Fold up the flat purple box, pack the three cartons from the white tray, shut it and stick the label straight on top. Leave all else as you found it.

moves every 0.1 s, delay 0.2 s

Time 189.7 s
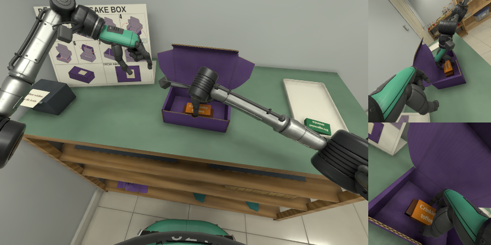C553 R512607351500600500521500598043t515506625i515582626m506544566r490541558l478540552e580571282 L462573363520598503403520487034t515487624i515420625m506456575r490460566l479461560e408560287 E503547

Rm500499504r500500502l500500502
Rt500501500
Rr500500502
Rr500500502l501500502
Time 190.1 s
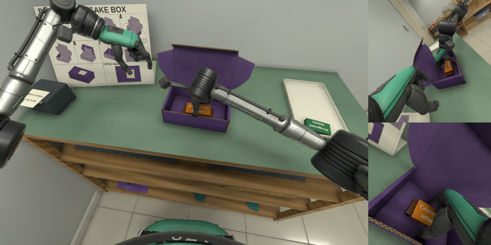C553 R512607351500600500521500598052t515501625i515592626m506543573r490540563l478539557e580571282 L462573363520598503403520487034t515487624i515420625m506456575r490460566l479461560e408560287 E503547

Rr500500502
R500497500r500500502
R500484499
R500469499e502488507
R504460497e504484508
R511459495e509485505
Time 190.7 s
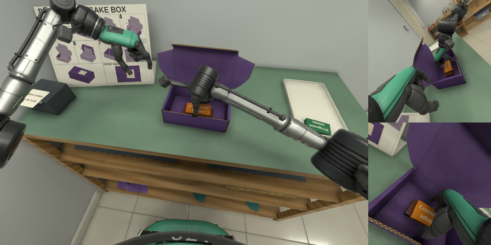C553 R512605351500600500521500598051t515501625i515592626m506543574r490540566l479539559e580570283 L462573363520598503403520487034t515487624i515420625m506456575r490460566l479461560e408560287 E503547

R529469491
R548482487
R559492484
R563497482
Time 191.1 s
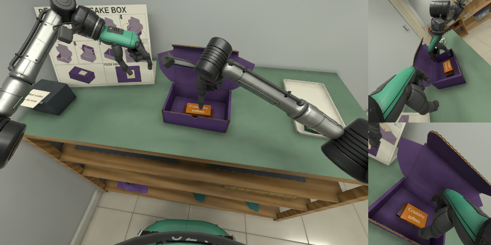C553 R518589349500600500521500598051t515501625i515592626m506543574r490540566l479539559e586565284 L463573363520598503403521487034t515487624i515420625m506456575r490460566l479461560e408560287 E503547

R563499483500498499500e551486458
R561499484500496498500e549479454
R559500485501489497500
R556501487502481495500
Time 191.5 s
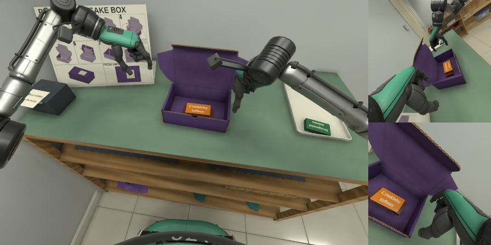C553 R544587342500600501520499598051t515501625i515592626m506543574r490540566l479539559e607561269 L462573363520598503403520487034t515487624i515420625m506456575r490460566l479461560e408560287 E503547

R550503490503477493500
R543503493503475493500
R538503494503474493500
R537502495504475493500
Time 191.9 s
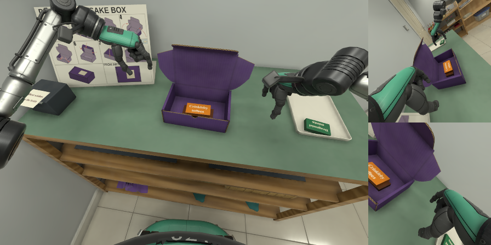C553 R568588337506600505496496600051t515501625i515592626m506543574r490540566l479539559e624548247 L462573363520598503403520487034t515487624i515420625m506456575r490460566l479461560e408560288 E503547

R537502495504475493500
R538503494503474494500
R538503494504474494500
R538503495504475493500
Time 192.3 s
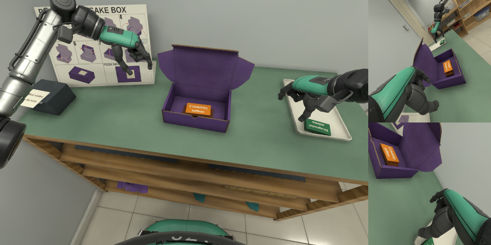C553 R585589335513598513458493591051t515501625i515592626m506543574r490540566l479539559e629533233 L462573363520598503403521487034t515487624i515420625m506456575r490460566l479461560e408560287 E503547

R539503495504475492500
R539504495503474493500
R538505495503474493500
R535507495504475493500
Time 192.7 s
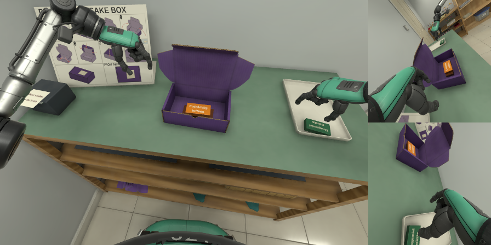C553 R602590333516596524427495569051t515501625i515592626m506543574r490540566l479539559e629525227 L462573363520598503403520487034t515487624i515420625m506456575r490460566l479461560e408560287 E503547

R523516496503483495500
R511524498501491498500
R503518499
R500507500
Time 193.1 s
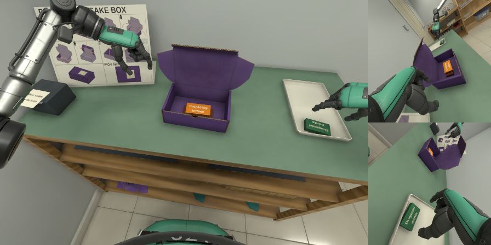C553 R615594332515593534409499541051t515501625i515592626m506543574r490540566l479539559e629527227 L462573363520598503403520487034t515487624i515420625m506456575r490460566l479461560e408560287 E503547

hold
hold
R501507500500501500500t500496500i500504500
R502515501500502500500t500494500i500506500
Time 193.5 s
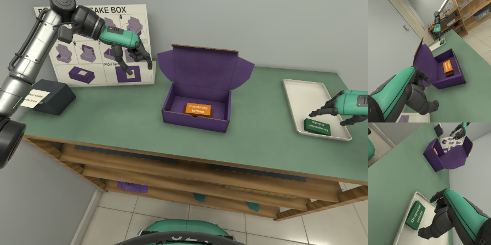C553 R616599332514593534408500538051t515501625i515592626m506543574r490540566l479539559e629529229 L462573363520598503403520487034t515487624i515420625m506456575r490460566l479461560e408560287 E503547

R501520501500502500500
R500520501
R500519500
R500516500
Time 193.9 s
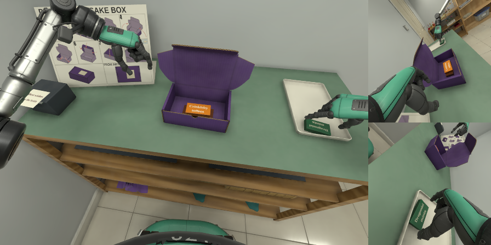C553 R617604332515593534409500540060t515496625i515597626m506543574r490540566l479539559e629531230 L462573363520598503403520487034t515487624i515420625m506456575r490460566l479461560e408560287 E503547

R500510499
R500504499
hold
hold
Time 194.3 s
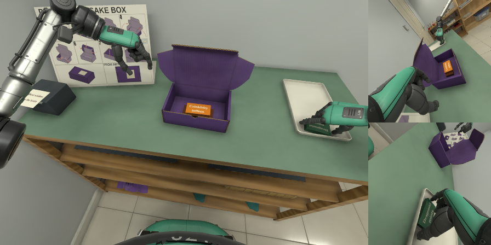C553 R617611332515593534409500541060t515495625i515598626m506543574r490540566l479539559e629534231 L462573363520598503403520487034t515487624i515420625m506456575r490460566l479461560e408560287 E503547

Rt500502500i500498500
R500499500t500504500i500496500
Rt500504500i500496500
Rt500504500i500496500
Rt500504500i500496500
Rt500504500i500496500
Rt500503500i500496500
Rt500501500i500499500
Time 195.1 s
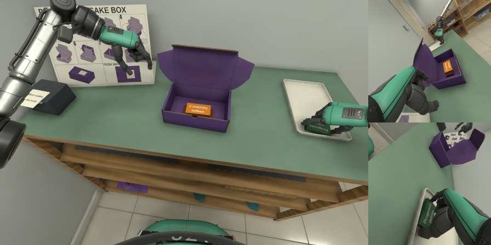C553 R617611332515593534409500541049t515502625i515590626m506543574r490540566l479539559e629534231 L462573363520598503403520487034t515487624i515420625m506456575r490460566l479461560e408560287 E503547

Rt500505500i500495500m500500499r500500499l500500499
Rt501510500i501491500m500500497r500500497l500500497
Rl501500497
Rt500511500i501489500m500500497r500500497
Rm500500497r500500497l501501498
Rm500500497l500500498
Rt500511500m500500497r500500497l500500498
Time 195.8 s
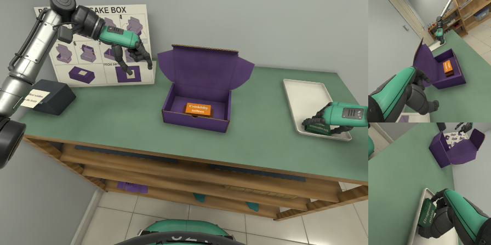C553 R617611332515593534409500541047t515504624i515589625m506543571r490540563l479539556e629534231 L462573363520598503403520487034t515487624i515420625m506456575r490460566l479461560e408560287 E503547

R500497500m500500497l500500498
R500483500m500500497r500501497l500501498
R499467500
R494457500m500501498r500501498l500501498
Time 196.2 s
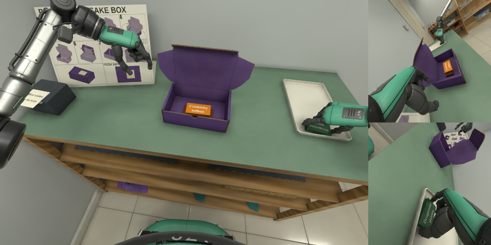C553 R617611332515593534409500541047t515504624i515589625m506543566r490540559l479540554e629534231 L462573363520598503403520487034t515487624i515420625m506456575r490460566l479461560e408560287 E503547

R486455501500499500500
R467466503500496500500
R448479505500494500500m500501499r499501499l500501499
R437489507500493500500
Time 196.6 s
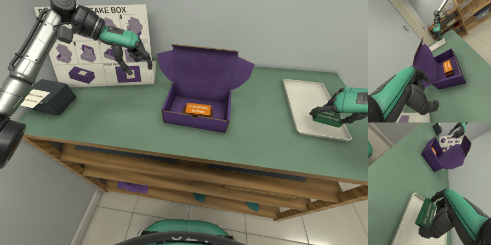C553 R614595332515593534408500540047t515504624i515589625m506544564r490541557l478541551e629528228 L462573363520598503403520487034t515487624i515420625m506456575r490460566l479461560e408560288 E503547

R434493507500493501500
R433495507500493501500t501511500r500502499
R433496507500493501500e494527529
R433497508500494501500e491528533
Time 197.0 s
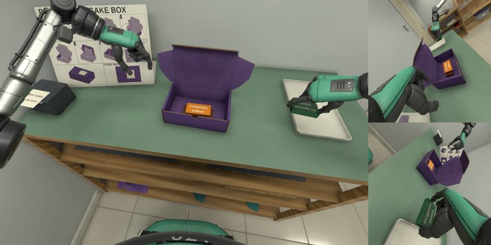C553 R589589335512593535405500531048t515504624i515589625m506545563r490542556l478542551e629533233 L462573363520598503403520487034t515487624i515420625m506456575r490460566l479461560e408560287 E503547

R433497509500495500500e486528539
R435498511500496500500
R437498513
R439500515501499501500
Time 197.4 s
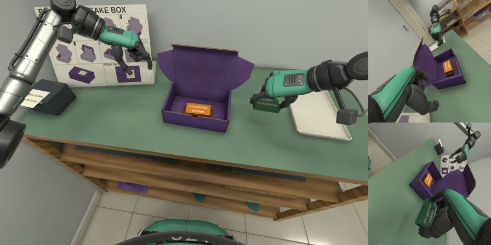C553 R560587338508593536403500523048t515504624i515589625m506545563r490543555l478542550e624545247 L462573363520598503403520487034t515487624i515420625m506456575r490460566l479461560e408560287 E503547

R439501515
R439501515
R442503515
R454512513e468509528
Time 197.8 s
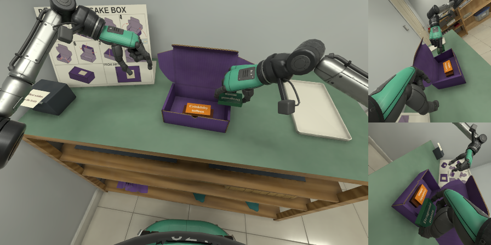C553 R533587344507593536402500521048t515504624i515589625m506545563r490543555l478542550e612556266 L462573363520598503403520487034t515487624i515420625m506456575r490460566l479461560e408560287 E503547

R468523509
R485530505
R497532502
R501525500
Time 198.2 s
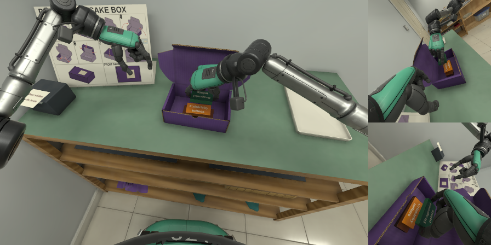C553 R513592350508593536402500521048t515504624i515589625m506545563r490543555l478542550e598560278 L463573363520598503403520487034t515487624i515420625m506456575r490460566l479461560e408560287 E503547

R501515500
R500507499
hold
R501500500
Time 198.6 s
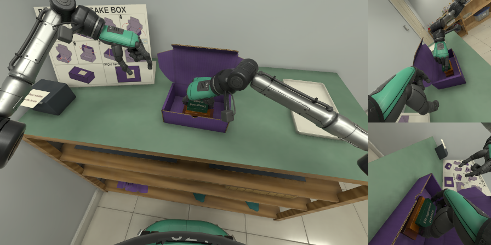C553 R511603350507593537402500521048t515504624i515589625m506545563r490543555l478542550e597565277 L462573363520598503403520487034t515487624i515420625m506456575r490460566l479461560e408560287 E503547

hold
Rt500508500i500492500
Rt500503500i500497500
Rt500499500i500501500
